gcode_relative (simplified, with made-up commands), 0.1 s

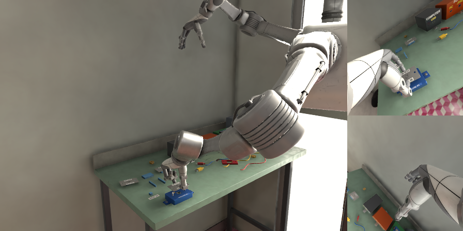R 618 11 563, 0 0 -100, 100 0 0, 104, tips 9 -10 133, 25 112 135, 7 113 135, -11 113 131. L 456 383 50, -3 -12 -99, -95 31 -1, 19, tips 16 -25 122, 18 -73 123, 7 -48 70, -11 -46 62. Camera -36 1087 522, 57 -79 -23, -82 -58 -2

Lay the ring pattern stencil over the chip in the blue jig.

T1 G91 G1 X0.0 Y-0.1 Z0.0
T2 G91 G1 X0.1 Y0.0 Z0.0 A0.0 B0.0 C0.0 S4.3
